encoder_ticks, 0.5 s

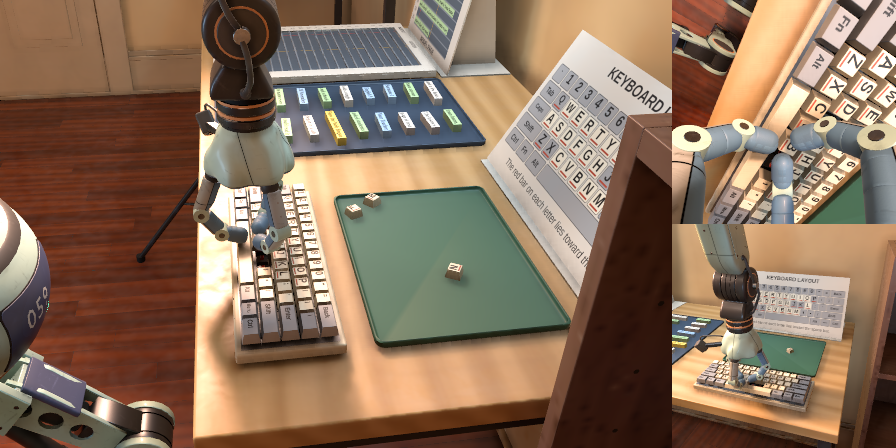R joints -1 14 137 -1 19 -1, 296 7 35, 0 0 -100, 100 6 0, 14, tips 0 -14 131, 14 6 133, -14 7 132. Torso joints 211. Base. Camera 325 -637 480, 8 83 -55, 100 -9 1
2032,2203,3611,2033,2264,2040,14,0,-14,131,14,6,133,-14,7,132,211,0,0,2048

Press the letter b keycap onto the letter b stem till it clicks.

2032,2206,3610,2035,2262,2037,17,0,-18,132,16,9,133,-16,9,132,211,0,0,2048
